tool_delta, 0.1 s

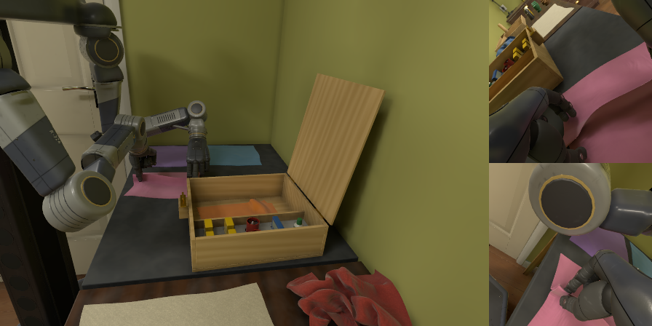R -331 441 849, 0 100 0, -13 0 99, 0, tips 15 38 125, 16 52 126, 6 45 63, -10 43 56, -22 41 51. L -154 449 864, 0 100 0, -13 0 99, 47, tips 15 -16 124, 24 -78 126, 6 -79 125, -10 -40 66, -22 -39 59. Base. Camera 469, 2 40 92, 100 -5 0

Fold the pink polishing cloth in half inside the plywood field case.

R500500500t502520492i504480491m500500500r500500500l501500500 L501500503500500500501t500501500m500500500r500500500l500500500 B500500500
